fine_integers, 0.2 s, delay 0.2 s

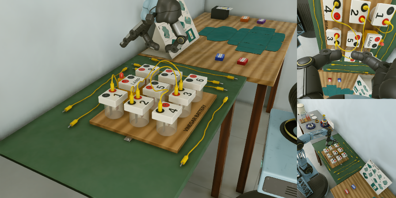R 537 50 265, 1 -13 -99, 100 -4 2, 20, tips 0 -23 158, 30 125 157, 0 20 160, -30 123 159. Base. Camera 215 894 598, 35 -80 -50, -92 -40 0
53685,5000,26518,21855,21078,-1249,1962,0,-2250,15796,3034,12490,15665,0,2042,16014,-3034,12297,15859,0,0,0

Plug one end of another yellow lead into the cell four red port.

50822,15523,27228,22377,20780,296,1948,0,-2280,15807,3034,12502,15653,0,2079,16009,-3034,12519,15638,1,0,-1
